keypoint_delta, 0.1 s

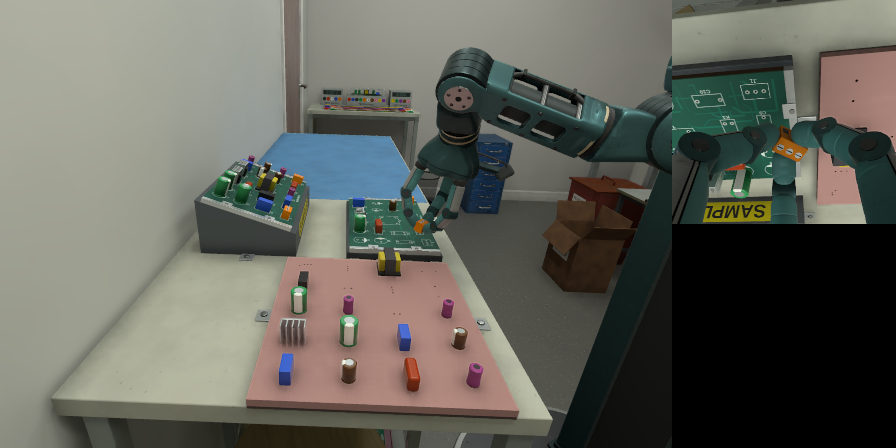R 160 253 605, -23 97 5, -59 -10 -80, 12, tips 0 -13 152, 13 8 152, -13 7 152. Base. Camera 1100, 1 40 92, 100 -3 0

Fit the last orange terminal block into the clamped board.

R490497521524504478547509492t500506497i490495495m511496494
